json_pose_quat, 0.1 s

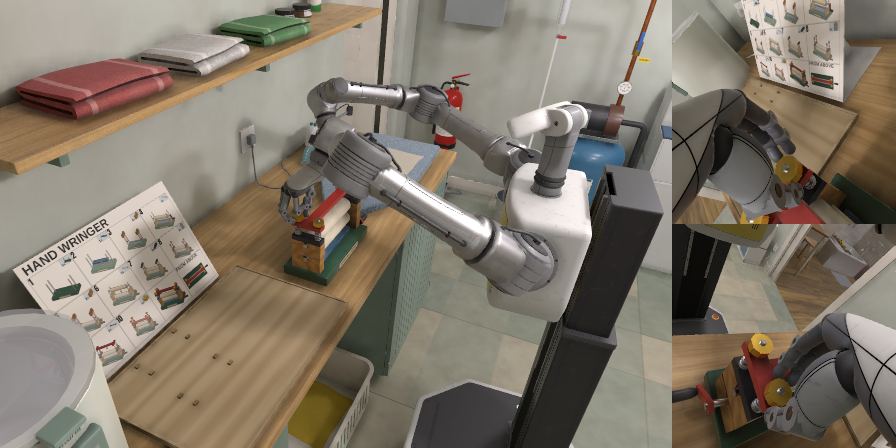R 616 -148 1056, 0 0 -100, -64 77 0, 32, tips 15 27 134, 25 74 136, 7 75 135, -11 44 71. L 635 100 1056, 0 0 -100, -50 -86 0, 31, tips 15 -27 134, 26 -74 135, 7 -75 135, -11 -43 71. Base. Camera 164 1111 1747, 28 -79 -54, -93 -35 3
{"right": {"position": [0.616, -0.148, 1.056], "rotation": [0.001, 0.342, -0.940, 0.002], "gripper": 0.032, "thumb": [0.015, 0.027, 0.134], "index": [0.025, 0.074, 0.136], "middle": [0.007, 0.075, 0.135], "ring": [-0.011, 0.044, 0.071]}, "left": {"position": [0.635, 0.100, 1.056], "rotation": [0.001, -0.966, 0.260, 0.002], "gripper": 0.031, "thumb": [0.015, -0.027, 0.134], "index": [0.026, -0.074, 0.135], "middle": [0.007, -0.075, 0.135], "ring": [-0.011, -0.043, 0.071]}, "base": [0.000, 0.000, 0.000]}

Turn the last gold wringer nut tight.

{"right": {"rotation": [0.002, 0.341, -0.940, 0.002], "gripper": 0.026, "thumb": [0.015, 0.031, 0.134], "index": [0.025, 0.070, 0.136], "middle": [0.007, 0.071, 0.135], "ring": [-0.010, 0.044, 0.071]}, "left": {"position": [0.635, 0.101, 1.057], "rotation": [0.002, -0.965, 0.261, 0.002], "gripper": 0.027, "thumb": [0.015, -0.030, 0.134], "index": [0.026, -0.070, 0.135], "middle": [0.007, -0.071, 0.135]}}
